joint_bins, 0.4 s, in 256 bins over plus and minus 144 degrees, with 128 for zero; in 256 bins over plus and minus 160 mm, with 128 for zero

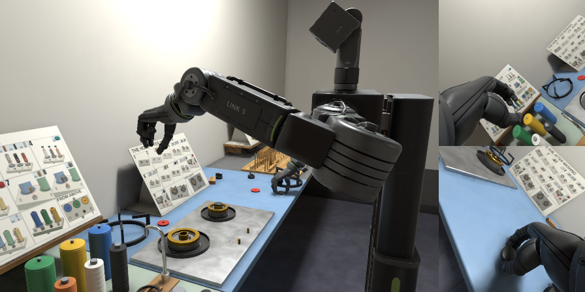R joints 86 102 -137 102 140 -9 -75, 299 -477 14, 0 0 -100, 94 35 0, 28, tips 12 17 105, 21 57 106, 5 58 106, -8 33 55, -18 33 50. L joints 96 103 -75 125 91 -51 11, 439 380 400, 34 -9 -94, -91 24 -35, 22, tips 13 -22 104, 20 -56 105, 5 -56 105, -8 -34 55, -18 -33 50. Torso joints 775. Base. Camera 50 998 555, 35 -91 -21, -94 -35 0

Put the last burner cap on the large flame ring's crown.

124 129 133 129 126 128 131 37 129 136 126 127 126 127 128 126 127 128 128 126 128 128 127 128 128 128 128 128 128 128 68 128 128 128 128 128 128 128 128 128 128 128 128 128 128 128 128 128 128 128
